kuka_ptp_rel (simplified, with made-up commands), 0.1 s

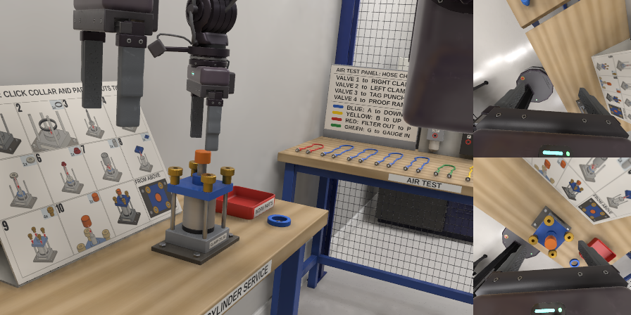R joints 112 20 -116 96 -70 19 120, 484 -67 199, 0 0 -100, 71 -70 0, 104. L joints 141 60 -127 124 -84 23 27, 392 274 287, 0 0 -100, 86 -50 0, 110. Torso joints 787. Base. Camera 27 678 358, 45 -87 -21, -88 -48 8

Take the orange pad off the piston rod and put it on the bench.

R: PTP_REL {A1 -1.00, A2 -0.39, A3 -0.30, A4 -0.27, A5 0.50, A6 -0.76, A7 0.00}
R: GRIP(64.4)
